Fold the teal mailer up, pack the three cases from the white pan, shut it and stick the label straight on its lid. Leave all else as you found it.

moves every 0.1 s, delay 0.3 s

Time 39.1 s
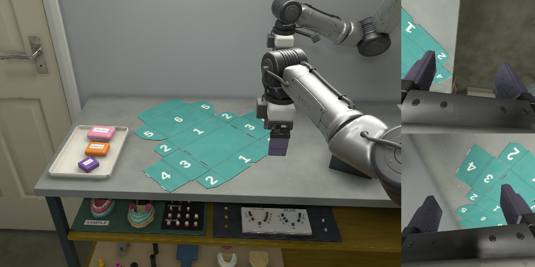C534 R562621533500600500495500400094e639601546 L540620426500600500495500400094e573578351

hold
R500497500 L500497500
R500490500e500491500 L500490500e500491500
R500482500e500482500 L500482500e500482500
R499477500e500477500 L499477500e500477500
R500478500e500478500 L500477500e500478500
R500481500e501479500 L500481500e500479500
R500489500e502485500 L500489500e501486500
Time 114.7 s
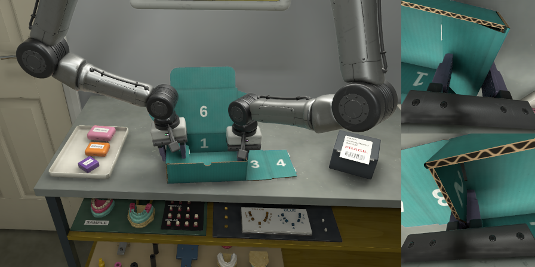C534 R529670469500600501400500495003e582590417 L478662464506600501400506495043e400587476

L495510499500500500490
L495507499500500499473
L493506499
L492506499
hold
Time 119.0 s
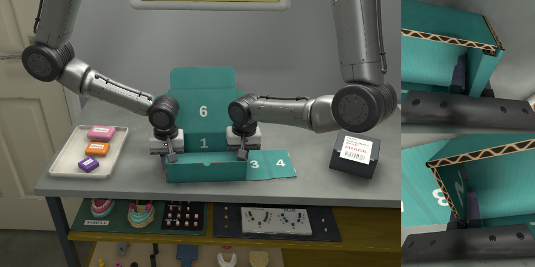C534 R528670469500600500400500495003e582590417 L474669464501600500400501495010e400588475

R501462497
R503455496500500500484
R514458498500500503500
R528468499500500506500e537483494
R541481502499501509500
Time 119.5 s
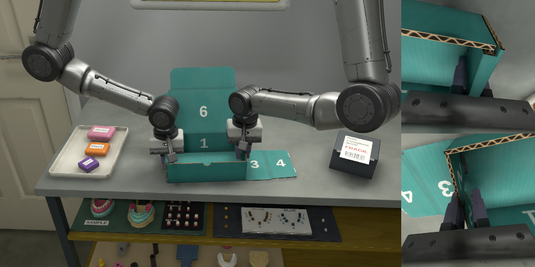C534 R528660468500600500400500495016e584588413 L474669464501600500400501495009e400588475

R548490503499500511500
R552495504499500512500 L500505502501500497500
R552497503499500512500 L500504501501500494500
R550501503500500511500 L499504501501500491500
R547506504500500510500 L499504501501500490500
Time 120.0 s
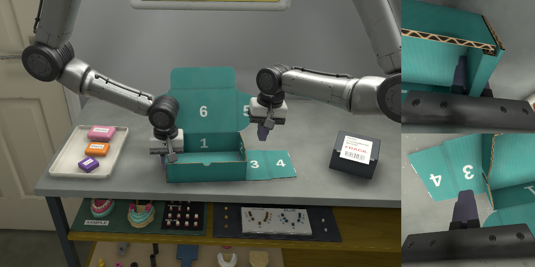C534 R546646467485599499401485496000e610574411 L474669464501600500400501496009e400588475

R537509503499500509500 L499503501501500490500
R527508503499500506500 L499503500501500493500
R514505501500500503500 L500503500501500496500
R505502500
hold
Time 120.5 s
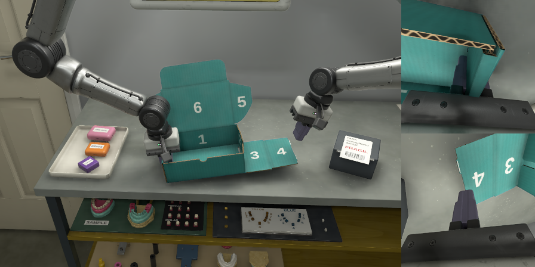C534 R570648468467594498406467496000e631559418 L473669464517599501402517496009e394584474

hold
R497506500500500505500 L500503500
R494511500499500510500
R491516500499500514500
R489519499499500517500
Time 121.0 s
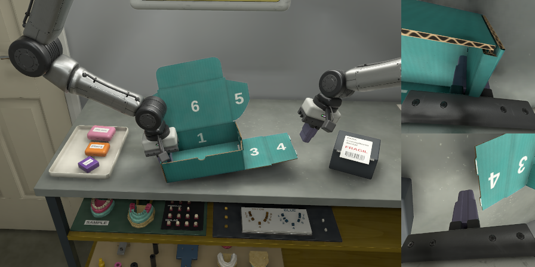C534 R572649469465594498406465496000e632558419 L473669464519598501402519496009e394584474

R489520499498500519500
R490519500498500518500
R489512501499500516500
R488505499500500514500 L501503500500500500500
R490501499500500509500 L501504500500500503500
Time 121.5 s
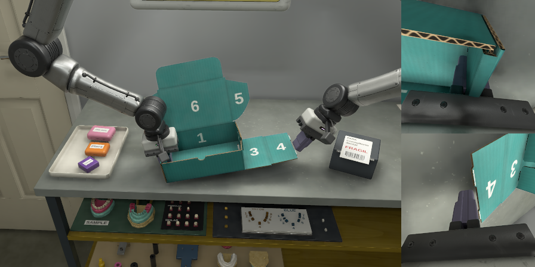C534 R567657468442582497419442496000e632562425 L473669464519598501402519496009e394584474

R491499499500500504510 L501504500500500505500e509504505
R491498500500500502500 L502504500500500508500
R489497499500500502530 L502505501500500510500
R486490498500500500500 L502505501500500508500
R483481498500500497540 L502505501500500506500
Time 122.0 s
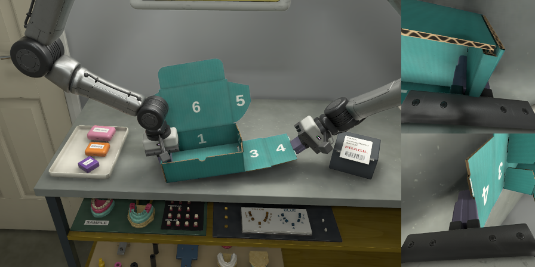C534 R562660469427568497432427497000e628567427 L473669464514599501401514496009e395585475

R481478498500500494540 L502505500
R479480498500500492540
R477482499500500492538
R475485498501500493500
R476489498
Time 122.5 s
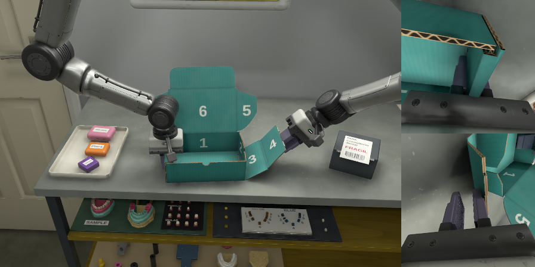C534 R553653468430571497429430497026e629565426 L473669464500600500400500496009e400588475

R478492498500500499500
R487496500
hold
R501500500
hold
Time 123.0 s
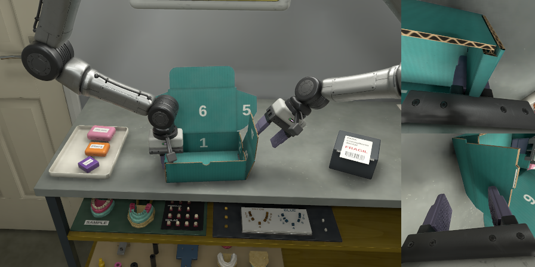C534 R541646468436577497423436497060e623570422 L473669464501600500400501496009e400588475

hold
hold
R489500499
R478500499
R472501499
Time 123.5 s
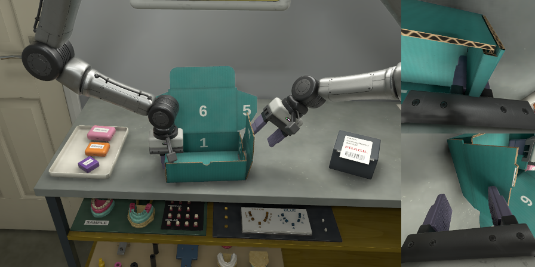C534 R541646468436577497423436497060e623570422 L473669464501600500400501495009e400588475

R475503500
R481504500
R486505499
R488507499 L501505500500501501500
R488508499500500499500
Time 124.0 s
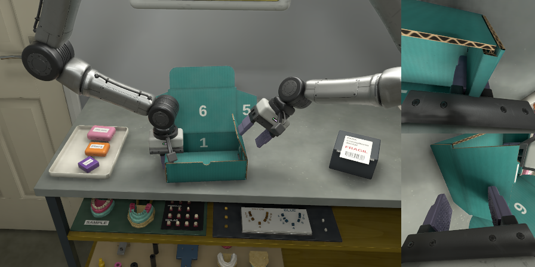C534 R531647468436577497423436496059e615576420 L473669464501600500400501495009e400588475

R490509499500500496500
R492510499500500493500
R495512499501500491500
R498515499501500489492
R499516499501500486500
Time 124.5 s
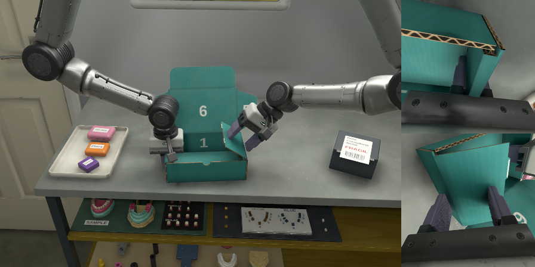C534 R524651467439579497421439496060e606581419 L473669464500600500400500495009e401588475

R500514499501500483500
R500511499501500481500
R499510499501500481491
R499511499501500481500
R499513499501500482497
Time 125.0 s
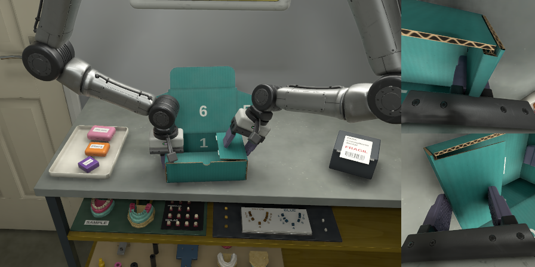C534 R523657467461592498408461496053e594585415 L473669464500600500400500495009e401588475

R500514499501500484500
R500516499501500486490
R502518499501500491490
R500520499500500497462
R503516499
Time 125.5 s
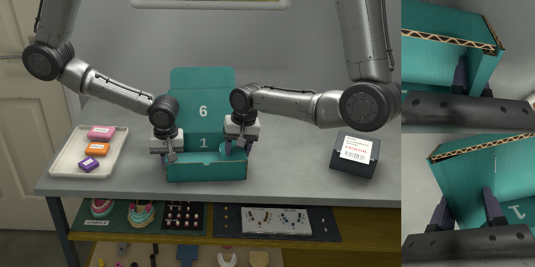C534 R524662468495600500400495495042e581589414 L473669464500600500400500495009e400588475

R506509499
R508502500
R507498500
R507498500
hold
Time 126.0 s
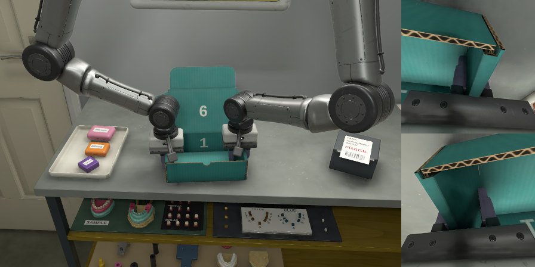C534 R526667468500600500400500495028e580590415 L473669464500600500400500495009e401588475

hold
hold
R499500499
hold
hold
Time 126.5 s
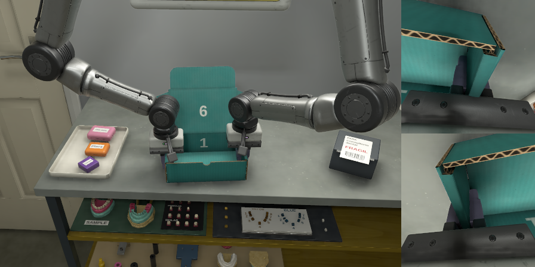C534 R528667468500600500400500495009e582589415 L473669464500600500400500495009e401588475

R499500499500500500510
R499500499500500500504
R499502499
R499506499
R499511499
R501512499500500500497
R501513499
R501516499
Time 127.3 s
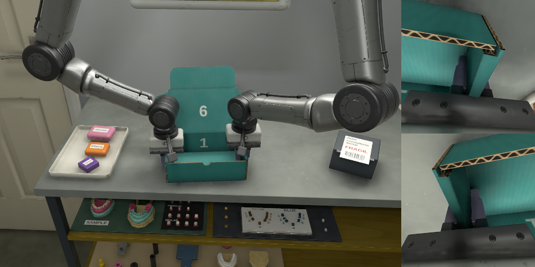C534 R528667468500600500400500495014e582589415 L473669464500600500400500495009e401588475

R501517499500500500508
hold
hold
hold
hold
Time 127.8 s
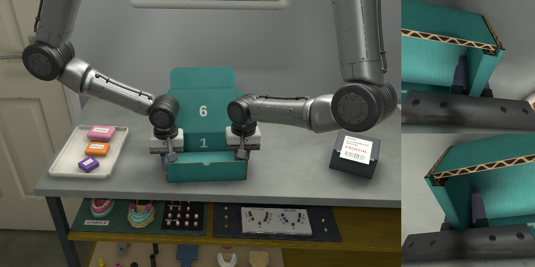C534 R528669468500600500400500495014e581589415 L473669464500600500400500495009e401588475

hold
hold
R501515499
hold
R501518499
R501520499
hold
hold
R499500500 L499500500500500500500
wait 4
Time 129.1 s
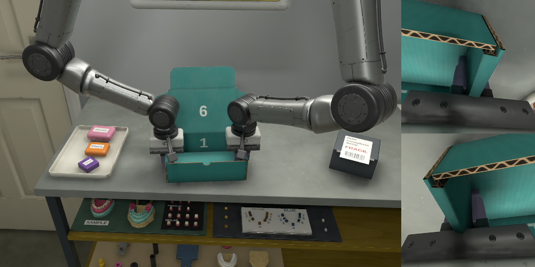C534 R528669468500600500400500495014e581590415 L473669464500600500400500495009e400588475

R501502500500500500490
R502501500
R503499499
R503498499
hold
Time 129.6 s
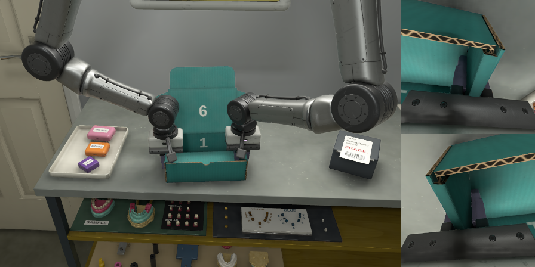C534 R528669468500600500400500495014e581589415 L473669464500600500400500495009e400588475

hold
hold
R501504500500500500507
R501508500
R501510500
R501514500
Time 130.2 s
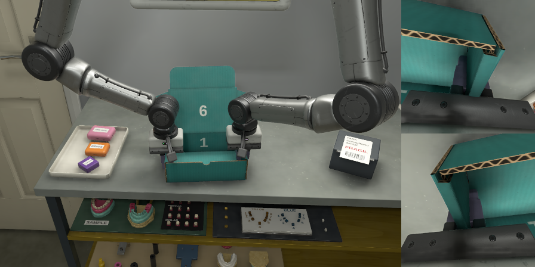C534 R528668467500600500400500496009e581589415 L473669464500600500400500496009e400588475

R501517500500500500507
R501520500
hold
hold
R501515500499500500510 L500499501500500500510
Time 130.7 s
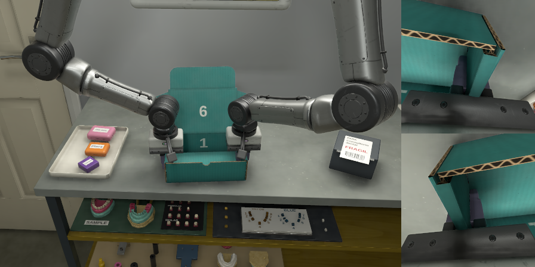C534 R528669467500600500400500496010e581589415 L473669464500600500400500496009e400587475

R501511500499500500509 L500499502500500500509
R501507500
R501503500 L500497503
R501503500 L500489502
R500501500 L500477500
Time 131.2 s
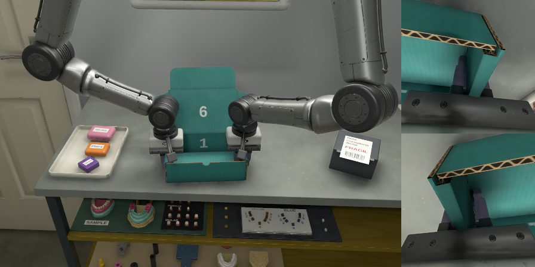C534 R528669467499600500400499496019e581589415 L473669464500600500400500496009e400588475

R500491500 L500463499e489492503
R500476500 L497456500500500500540e486490504
R501460501500499500500 L482465498500501500540e477483502
R502452501501498501512 L465479495500502500540e467476499
R506459504502493504500 L453490494500503501540
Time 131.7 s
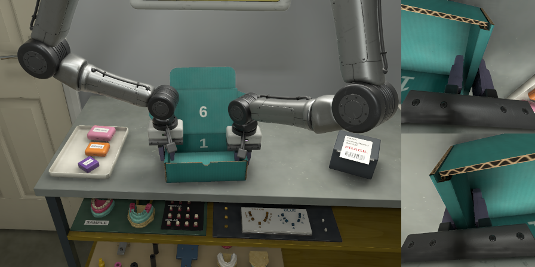C534 R528666467500600500400500496018e582588413 L473657465500600500400500496018e395585477

R512470508503488507500 L449497496500503500540
R517481511503484509500 L449500501500504500540
R517488510503483510500 L449502506500504500500e467462501
R517491510503484510500 L451503514500504500500e472463505
R518490510503484510500 L453505521500503500500e476465506
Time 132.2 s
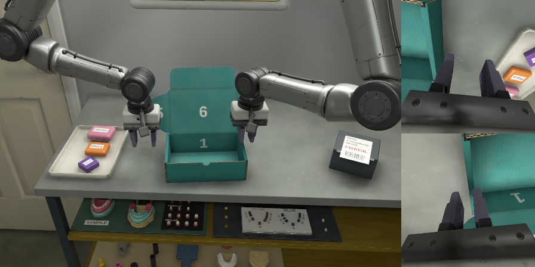C534 R532646470492600503402493483027e595584413 L453648463500600500400500500052e376569475

R518490511504484510500 L456506527500503500500
R517490510504484511500 L459507530500503500500
R516491509503484511500 L462512530500503500500
R515492510503484510500 L467517527500503501500
R512492511503484510500 L480521517
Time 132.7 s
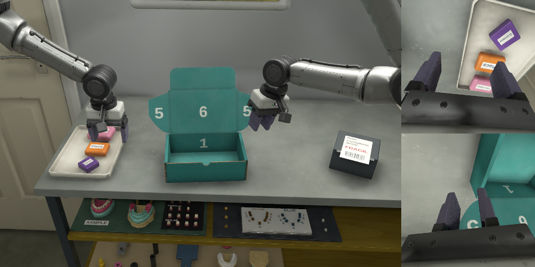C534 R540641474475597504413479456030e612578420 L430650472500600500400500506078e366554478

R510493511502484511500 L493521507
R508494512502484511500 L500514500
R505495513502484511500 L501505500500500500500
R502496513502484511500 L500501500
R500496514502484511500
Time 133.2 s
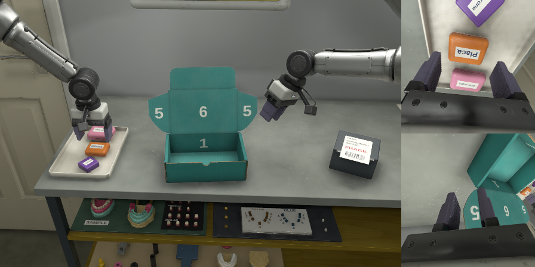C534 R548636480454589498437466430030e631567436 L416660483500600500401500510078e365551480

R498497514501484512500
R497498515501485512500
R496498515501485512500
R494498515501484512500
R494499516501484512500
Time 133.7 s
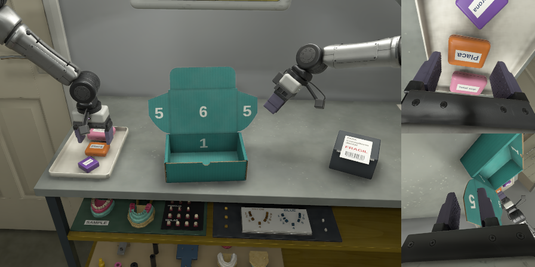C534 R548634488439578485468459414030e635565449 L417660484500600500401500510078e365551480

R494499515501485511500
R495499512501487509500
R496499509501490508500
R499499505
R500500502500498501500
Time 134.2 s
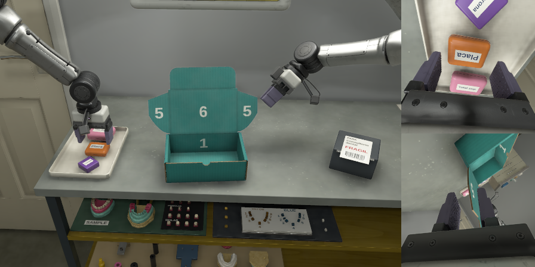C534 R546633496431565469502458409030e631570459 L417660483500600500401500510078e365551480

hold
hold
L500509499500500500503
L501517498500499499500
L501519498
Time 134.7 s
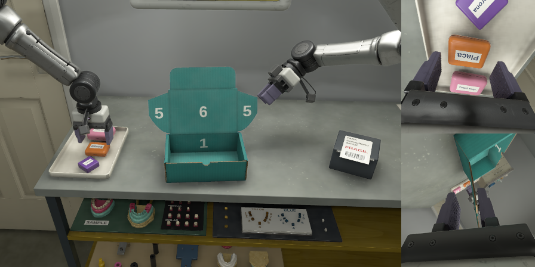C534 R545633498430561464511459409030e630571461 L417660483500600500401500510078e365551480

L500516500500500500500
L500510500
Le502502504
hold
L499499501500500500493
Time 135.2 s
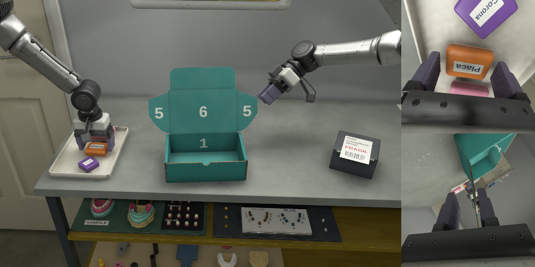C534 R545633498430561464511459409030e630571461 L417668483500600500400500510081e368556480

hold
L500500500
L500500500500500500493
L500500500500500500493
L500500500500500500493
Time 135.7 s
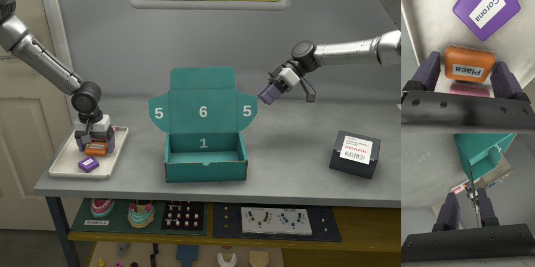C534 R545633498430561464511459409030e630571461 L417668483500600500400500510078e368556481

L500500500500500500493
hold
L500500500500500500493
hold
hold
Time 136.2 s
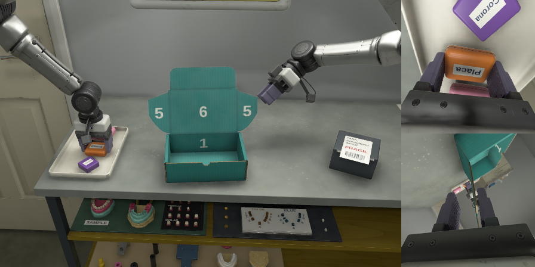C534 R545633498430561464511459409030e630571461 L417668483500600500400500510067e368556481

L500487500
L501474499500501500500
L506468494500506500500
L514469488500512500500
L520477483500517500500
L522486482500519500500
L523492481500520500500
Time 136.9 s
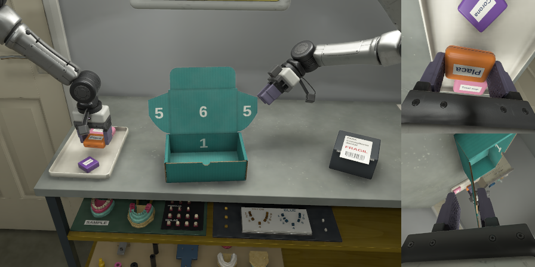C534 R545633498430561464511459409030e630571461 L420656480500600500402500519067e364550480

L524493481500520500500e509512506
L525492482500520500500
L526492483500520500500
L528493483499519500500
L531494485500519500500
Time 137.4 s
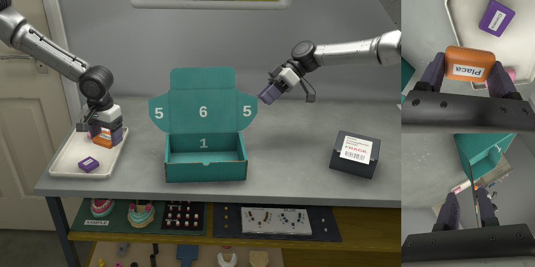C534 R545633497430561464511459409030e630571461 L430651471500600500413500549067e366553481

L538494489500520500500
L543495490500520500500e531532515
L550496496500518500500e539535519
L555498501500516500500e546535519
L557499503499515500500e551533519
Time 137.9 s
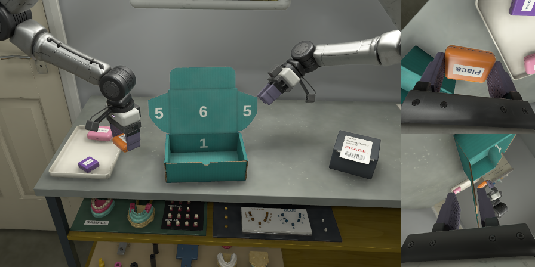C534 R545633497430561464511459409030e630571461 L447647463500600500437500577067e375564484

L557500504500515500500e554530518
L557500505500514500500e555526517
L557500505500514500500e557521516
L557500505500514500500e557517514
L557499506500514500500e557513513
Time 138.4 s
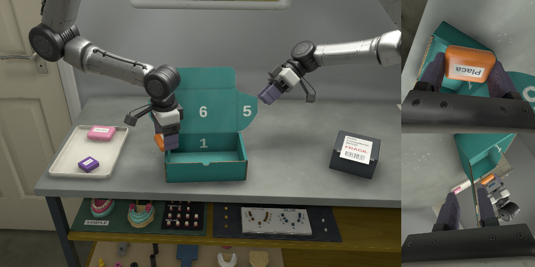C534 R545633498430561464511459409030e630571461 L480647463500600500464500593067e406585495

L557499506500513499500e557509511
L553500505500513499500e553506509
L540504503500510500500e541503505
L526508502500506500500
L512507501500503500500
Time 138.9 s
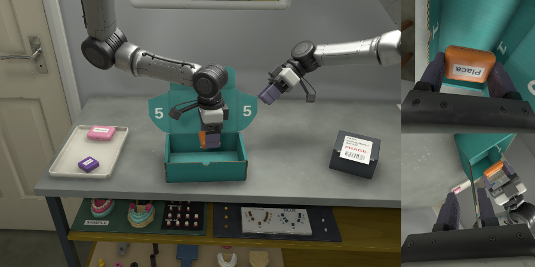C534 R545633498430561464511459409030e630571461 L507647466500600500487500599067e431591500

hold
L500500500
hold
L500501500
L499509500
L499519500
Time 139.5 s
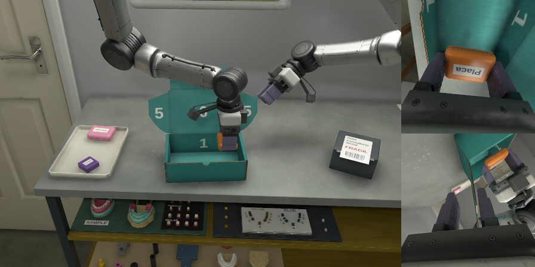C534 R545633498430561464511459409030e630571461 L517649466500600500495500600067e444592500

L500529500
L500533499
L500529499
L500522500
L500516500
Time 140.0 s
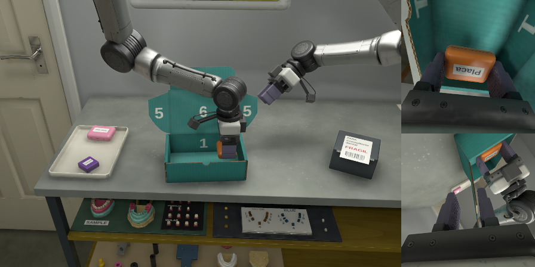C534 R545633498430561464511459409030e630571461 L517658466500600500495500600067e444592498

L500512500500500500510
L500506500500500500507
hold
hold
hold
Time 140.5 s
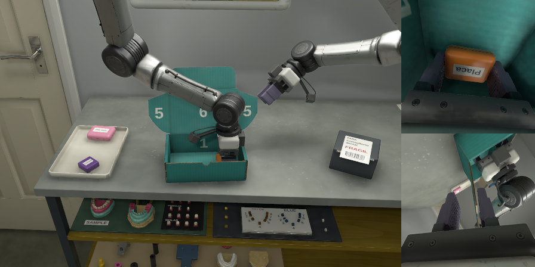C534 R545633498430561464511459409030e630571461 L517668466500600500495500600067e446594494

hold
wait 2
L500488500e499497507
L500474500
L500460501
L497454500500499500519
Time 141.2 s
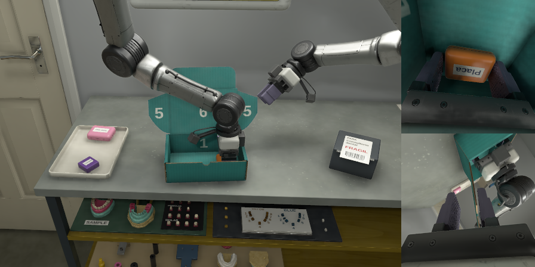C534 R545633497430561464511459409030e630571461 L517667466500600500495500600074e445594495

L481463499500495500500
L462479497500491500500e462496502
L449492495500488500500e451495497
L446498495500486500500e446493492
L445501494500486501500e445490488
